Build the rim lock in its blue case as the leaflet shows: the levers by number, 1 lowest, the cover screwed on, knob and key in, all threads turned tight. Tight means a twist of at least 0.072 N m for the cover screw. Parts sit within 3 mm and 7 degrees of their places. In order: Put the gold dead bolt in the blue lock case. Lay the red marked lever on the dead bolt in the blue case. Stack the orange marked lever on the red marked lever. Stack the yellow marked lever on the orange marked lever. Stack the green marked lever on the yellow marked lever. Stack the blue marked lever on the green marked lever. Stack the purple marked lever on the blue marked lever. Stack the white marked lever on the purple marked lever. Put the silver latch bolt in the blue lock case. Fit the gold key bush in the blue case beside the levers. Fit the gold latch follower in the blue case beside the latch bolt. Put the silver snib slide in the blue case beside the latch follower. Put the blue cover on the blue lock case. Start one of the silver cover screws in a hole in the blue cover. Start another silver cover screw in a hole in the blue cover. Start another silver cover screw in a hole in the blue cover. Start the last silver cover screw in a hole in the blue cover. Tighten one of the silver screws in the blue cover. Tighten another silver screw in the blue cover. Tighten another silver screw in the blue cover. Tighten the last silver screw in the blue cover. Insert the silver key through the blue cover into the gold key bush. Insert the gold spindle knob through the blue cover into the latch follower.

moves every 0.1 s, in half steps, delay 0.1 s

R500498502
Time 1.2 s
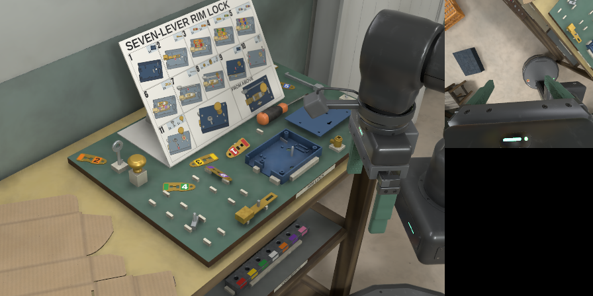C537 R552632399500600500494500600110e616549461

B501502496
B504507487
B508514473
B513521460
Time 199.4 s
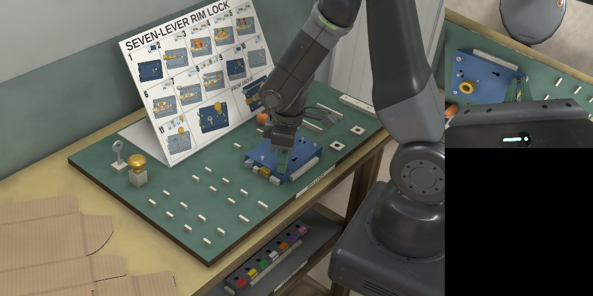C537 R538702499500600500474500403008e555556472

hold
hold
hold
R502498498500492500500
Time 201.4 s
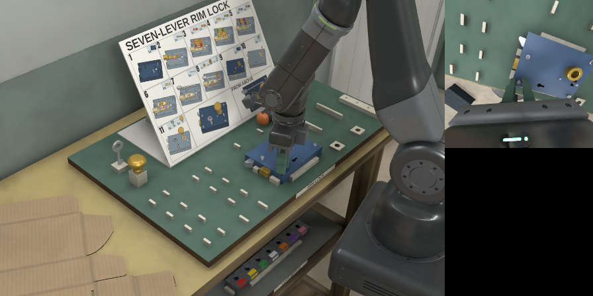C537 R538702499500600499503501600014e555556472

R502500500500380500500
R502498500500380500500
R500498500500382500500
R500500500500382500500
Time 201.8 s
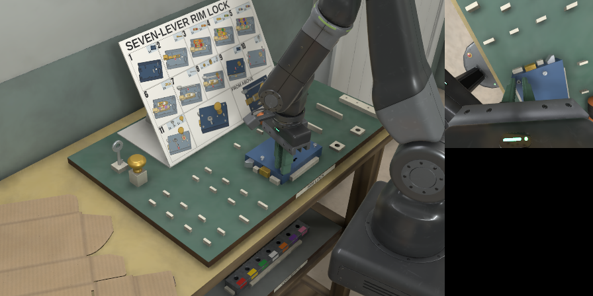C537 R538702500501600500424501565014e555556472

R502500498500382502500
R502500498500390502486
R500498500500430500500
R500498500500474500500
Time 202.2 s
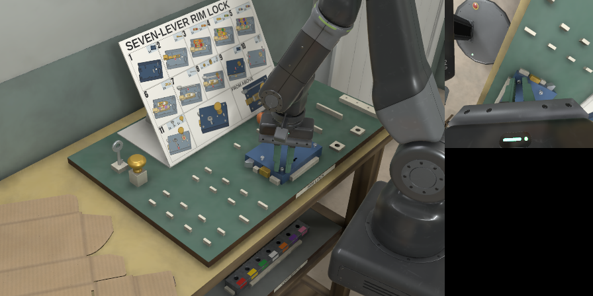C537 R538702499500600500400500508013e555556472

hold
R502500500500510500500
R502500500500550500500
R502500498500594500500
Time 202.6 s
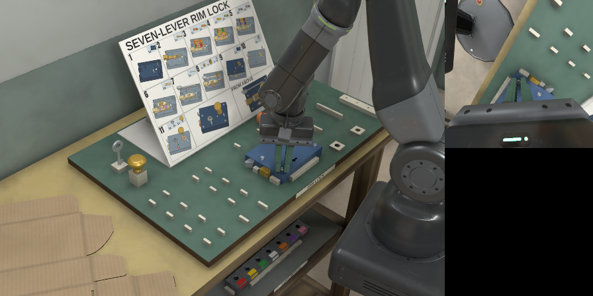C537 R538702499500600499405500531008e555556472

R502500498500616500500
R502500500500620500500
R502500500500620498500
R500500500500618498500
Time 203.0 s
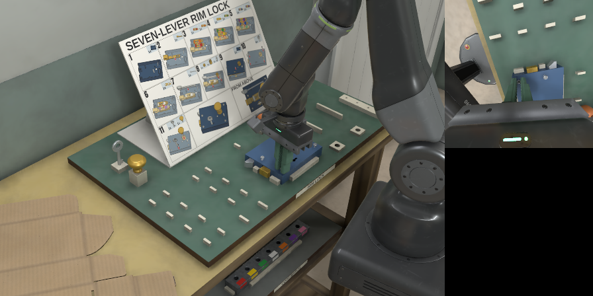C537 R538702499500600500455500589008e555556472

R500500500500618500500
R500500500500620500500
R500500500500620500500
R500500500500620500500
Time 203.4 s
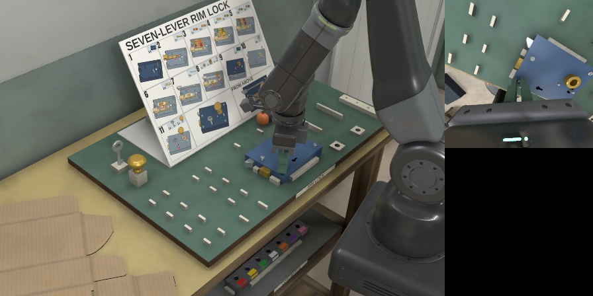C537 R538702499500600499541500591008e555556472

R500500500500620500500
R500500500500618500500
R502500500500618500500
R502500500500620500500
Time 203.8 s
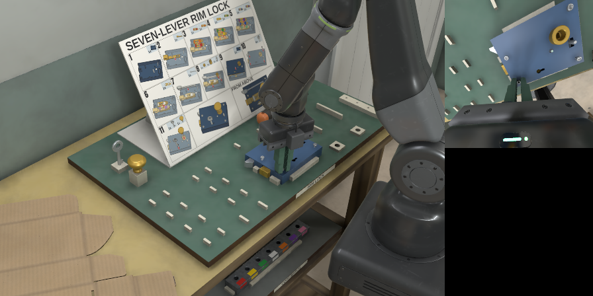C537 R538702499500600499599501514008e555556472

R502500500500620498500
R502500500500620498500
R502500500502620500500
R502500500502618500500
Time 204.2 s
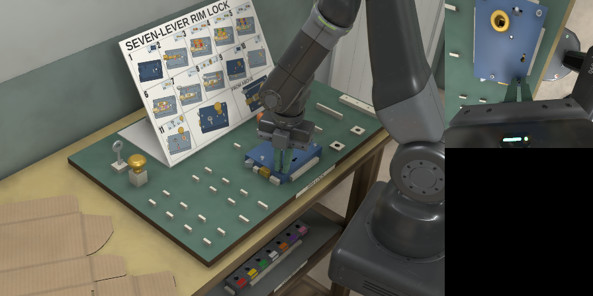C537 R538702499500600500572500431008e555556472

R502500500500618500500
R502500500500620500500
R502500500500620500500
R502500500500612500500
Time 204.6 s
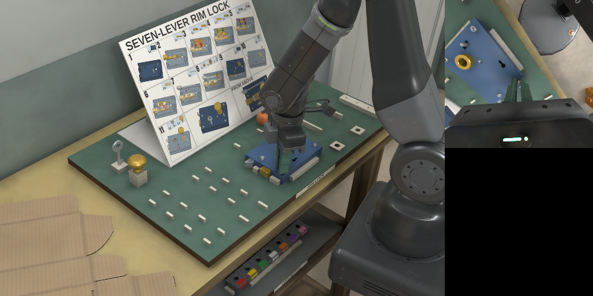C537 R538702499500600500503500400008e555556472

R502500500500570500500
hold
R502500500500504500500
hold
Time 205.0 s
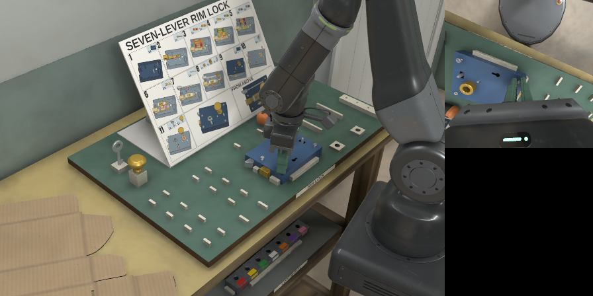C537 R538702499500600500472500404008e555556472

R502500500500500498510
R502500500500500498506
hold
hold
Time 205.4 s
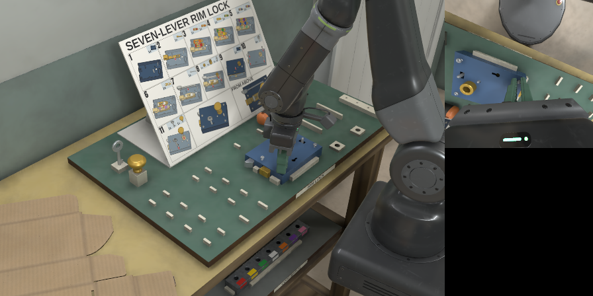C537 R538702499500600500471500404018e554557472

R502500500500490500500
R500498498500450502500
R500498498500406502500
R500498500500384500500
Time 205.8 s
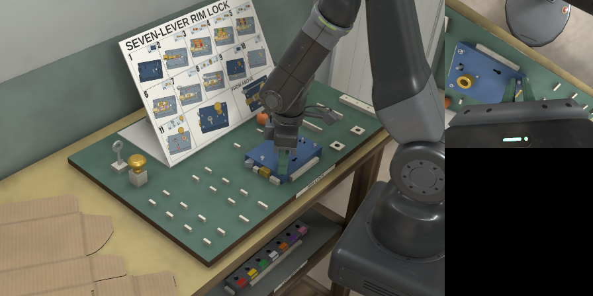C537 R538702499500600500519500402014e555556472

R502500500500380500500
R502500500500380500500
R502500498500382500500
R500500498500382500500
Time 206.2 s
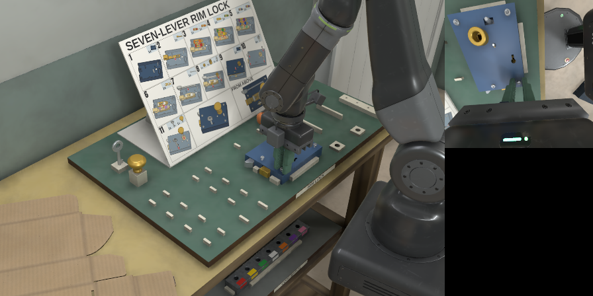C537 R538702499500600500588500453014e554556472

R500498500500380500500
R500498500500380500500
R500500500500380500500
R502500498500380500500
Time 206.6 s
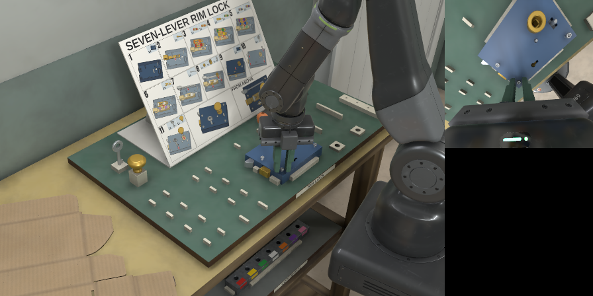C537 R538702500500600500591500540014e554556472

R502498498500382500500
R502498500500382500500
R500500500500380500500
R500500500500380500500
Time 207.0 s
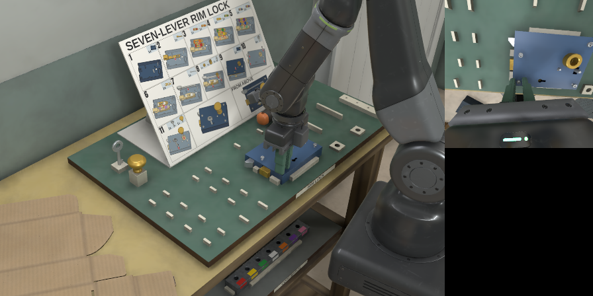C537 R538702499500600500526500597014e555556472

R500500500500380500500
R502500500500382500500
R502500498500382500500
R502498498500380500500
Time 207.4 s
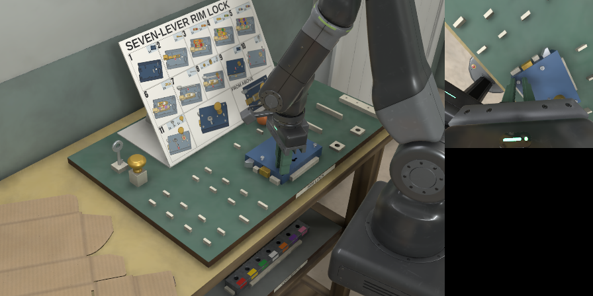C537 R538702499500600500441500581014e554556472

R500498500500380500500
R500498500500380500500
R500500500500388500486
R502500498500430500500
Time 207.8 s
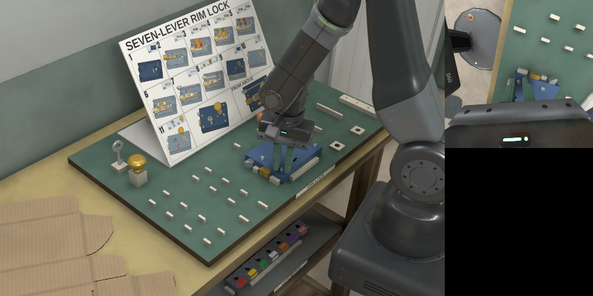C537 R538702500500600500401500510014e554556472

hold
hold
hold
hold
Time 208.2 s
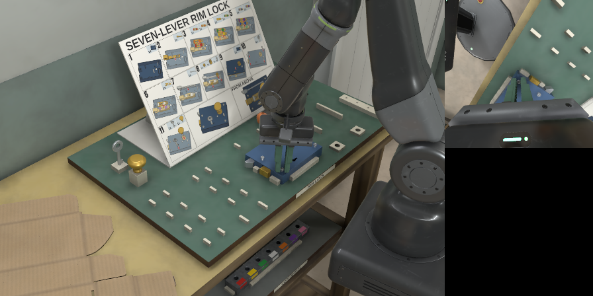C537 R538702499500600500400500506008e554556472

R500500500500508500500
R500500500500550500500
R500500500500594500500
R500500500500614500500
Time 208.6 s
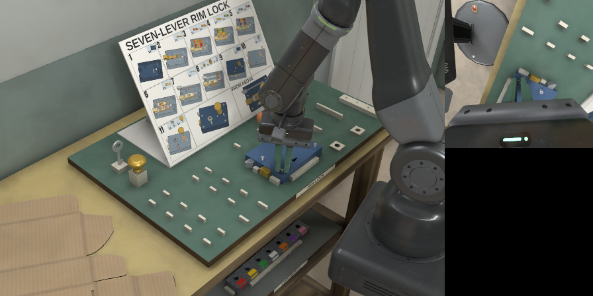C537 R538702499500600500409501542008e554556472

R500500500500618500500
R500500500502620500500
R500500500502620500500
R500500500500618500500
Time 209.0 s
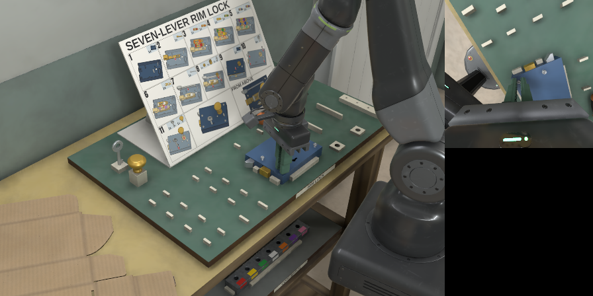C537 R538702499500600500486500599008e554556472

R500500500500618500500
R500500500500620500500
R500500500500620500500
R500500500500620500500
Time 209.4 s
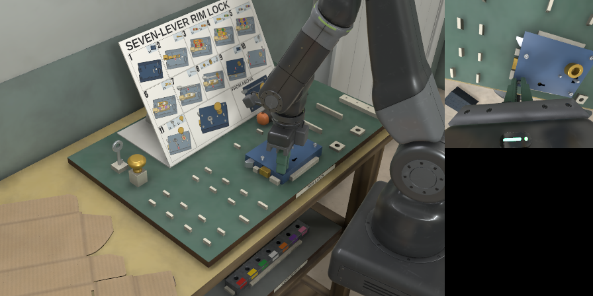C537 R538702499500600500569500573008e554556472

R500500500500620500500
R500500500500620500500
R500500500502618500500
R500500500502618500500
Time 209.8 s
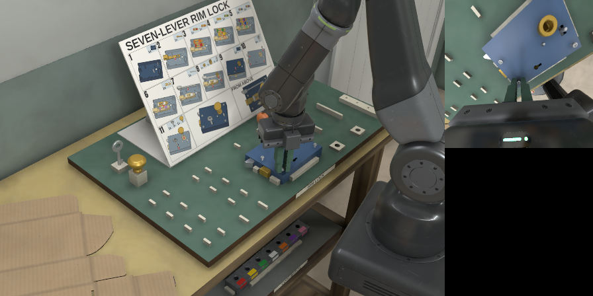C537 R538702499500600500600500503008e554556472

R500500500500620500500
R500500500500620502500
R500500500502620500500
R500500500502620500500
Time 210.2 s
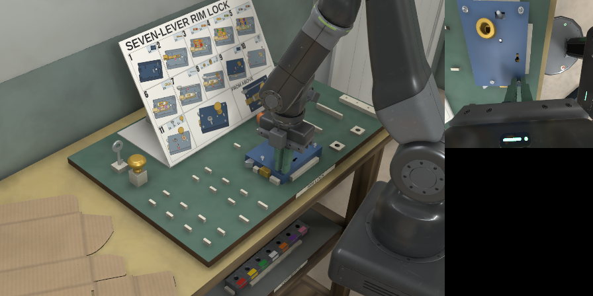C537 R538702499501600500555500417008e554557472

R500500500500618500500
R500500500500618502500
R500500500500612500500
R500500500500570500500
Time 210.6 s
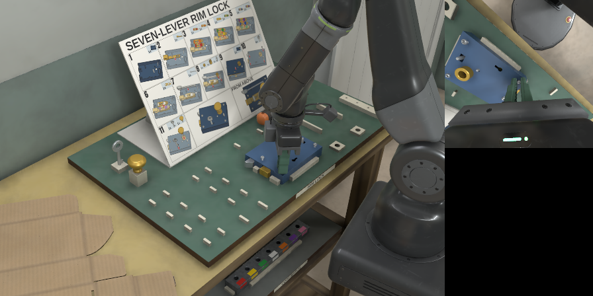C537 R538702499500600500483500402008e554557472

R500500500502524500500
R500500500502504500500
hold
hold
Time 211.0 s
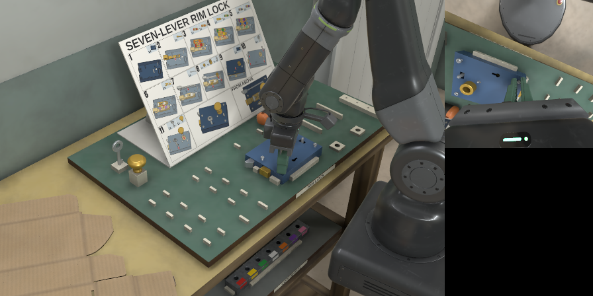C537 R538702499501600500472500404008e554557472

R500500500500500500510
R500500500500500500506
hold
hold
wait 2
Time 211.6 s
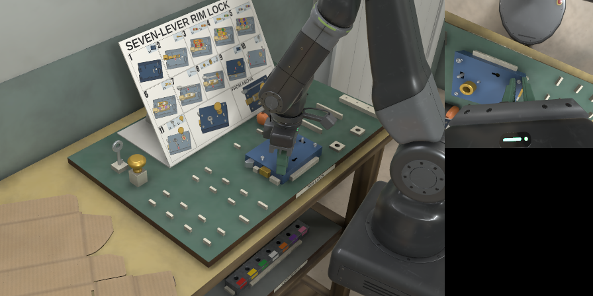C537 R538702500500600500472500404014e554557472

R502498498500492502500
R502498498500450500500
R502498500500406500500
R500500500500384500500
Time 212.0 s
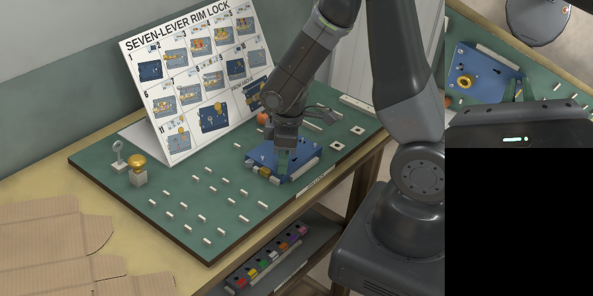C537 R538702500500600500519500402014e554556472

R502500500500380500500
R502500498500380500500
R500498498500382500500
R500498500500382500500
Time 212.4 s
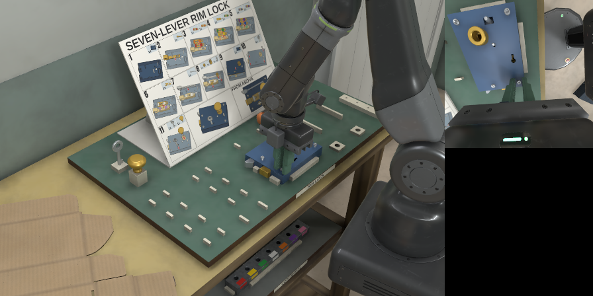C537 R538702499500600500588500453014e554556472

R502500500498380500500
R502500500498380500500
R500500498500380500500
R500498498500380500500
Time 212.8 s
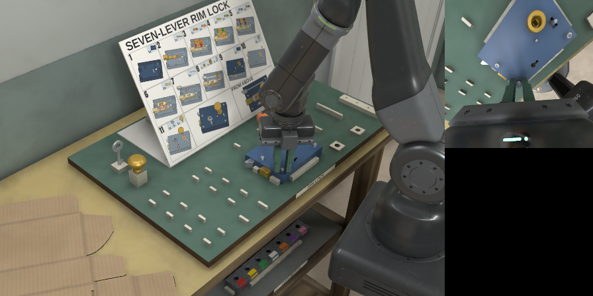C537 R538702499500600500595500530014e554556472

R502498500500382500500
R502500500500382500500
R500500500500380500500
R500500498500380500500
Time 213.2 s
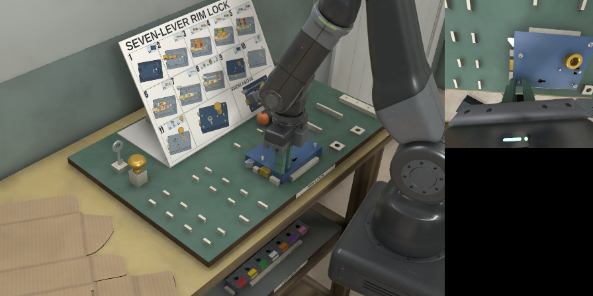C537 R538702500500600500526500597014e554556472

R502498500500380500500
R502498500500380500500
R500500500500382502500
R500500498500382500500
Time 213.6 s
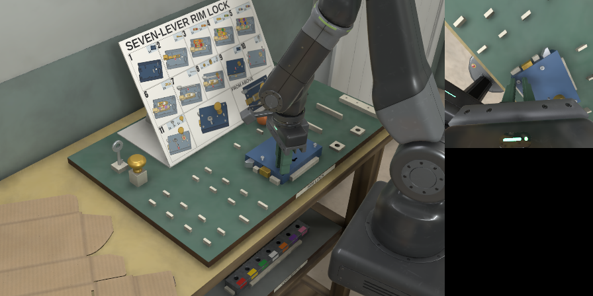C537 R538702500500600500450500587014e555556472

R502500498500380500500
R502498498500380500500
R500498500500390500486
R500500500500430500500
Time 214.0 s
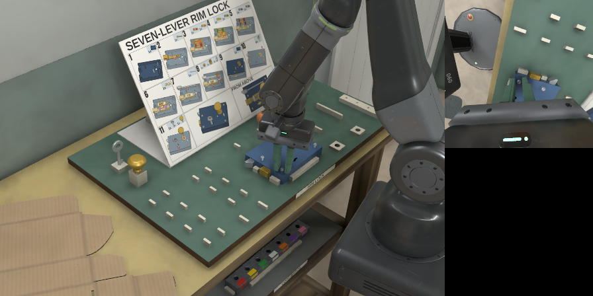C537 R538702499500600500401500511014e555556472

hold
hold
hold
R502498500500500500500
